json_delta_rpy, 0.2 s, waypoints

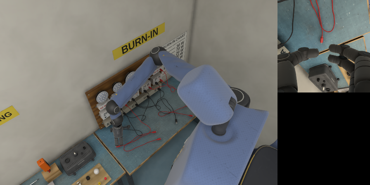R 664 -31 146, 13 5 -99, -74 67 -6, 23, tips 0 -23 158, 15 22 160, -15 22 160. Base. Camera 8 395 1424, 47 -50 -73, -78 -61 -8

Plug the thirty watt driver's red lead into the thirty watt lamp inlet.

{"arm": {"position": {"x": 22.0, "y": -3.6, "z": -69.1}, "rotation": {"roll": 0.3, "pitch": 0.7, "yaw": 7.4}, "thumb": {"thumb_x": 0.0, "thumb_y": 0.1, "thumb_z": 0.0}, "index": {"index_x": 0.0, "index_y": -0.3, "index_z": -0.1}, "middle": {"middle_x": 0.0, "middle_y": 0.6, "middle_z": 0.1}}, "base": {"forward": 0.0, "left": 0.1, "turn_left": 0.0}}
